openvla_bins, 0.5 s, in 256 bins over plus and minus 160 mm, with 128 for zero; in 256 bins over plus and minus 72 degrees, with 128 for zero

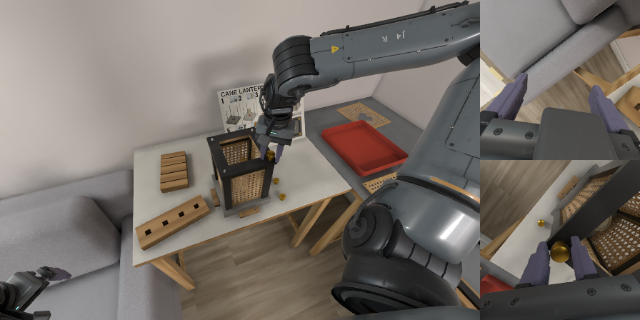R 92 -15 571, 0 66 75, -96 -20 18, 33. L -469 327 452, -19 51 84, 45 -72 53, 94. Base. Head -63 48. Camera 682, 0 -66 -75

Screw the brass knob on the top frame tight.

128 128 128 128 128 128 0 128 128 128 128 128 128 255 128 128 128 128 128
